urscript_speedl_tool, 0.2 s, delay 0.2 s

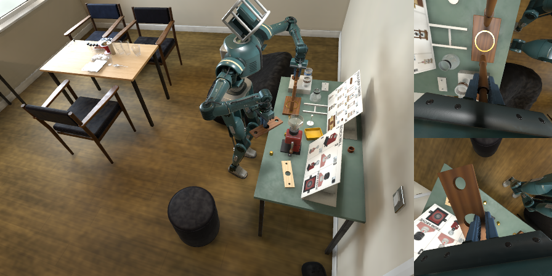R 181 1133 1024, 0 100 -1, -52 1 86, 11. L 498 1235 1566, 0 100 0, -91 0 42, 20. Base. Camera 2224, -10 76 64, 99 13 0

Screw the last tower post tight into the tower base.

speedl(in_tool([0.000, 0.000, 0.000, 0.00, 0.00, 0.00]), a=5) # right
rq_move(254) # right
speedl(in_tool([0.000, 0.000, 0.000, 0.01, 0.00, 1.97]), a=5) # left
rq_move(255) # left
set_base([0.000, 0.000, 0.00])
